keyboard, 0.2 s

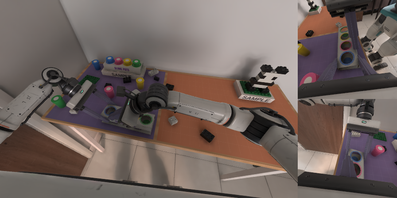R -158 440 250, -70 70 13, 18 0 98, 0. L -185 476 296, 69 71 -16, -24 2 -97, 76. Base. Camera 503, 0 78 62, 100 0 0

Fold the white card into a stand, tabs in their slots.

L> a1 x6
